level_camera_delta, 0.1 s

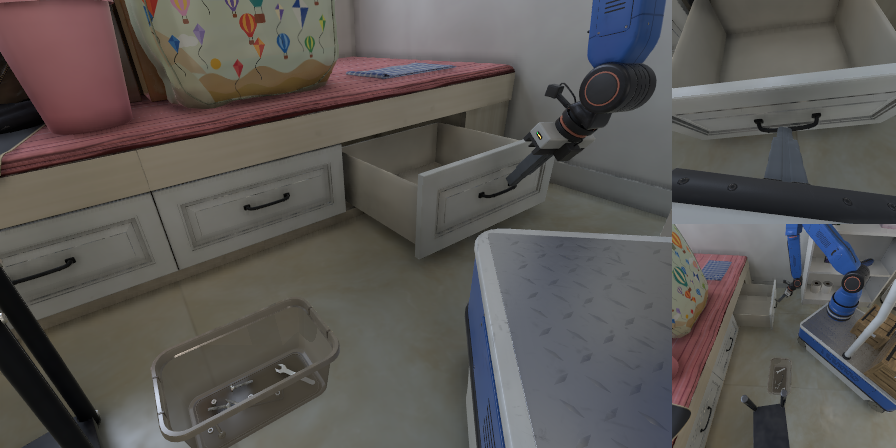R 404 360 808, -32 81 49, 93 16 33, 0. Camera 557, -4 49 87, 100 8 0

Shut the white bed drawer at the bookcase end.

R504501506503502500500
